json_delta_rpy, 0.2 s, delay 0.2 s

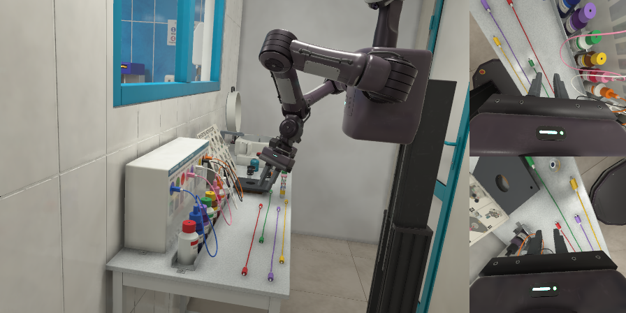R 358 -312 167, 30 -3 -95, -84 48 -27, 23. L 377 35 193, 33 17 -93, 84 -50 20, 23. Base. Camera 330 1217 555, 13 -97 -22, -99 -15 8

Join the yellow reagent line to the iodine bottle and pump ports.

{"right": {"position": {"x": -12.9, "y": -1.2, "z": -15.4}, "rotation": {"roll": -5.0, "pitch": 4.7, "yaw": 4.3}}, "left": {"position": {"x": -14.5, "y": 30.5, "z": -17.0}, "rotation": {"roll": 2.0, "pitch": 1.8, "yaw": 6.7}}}
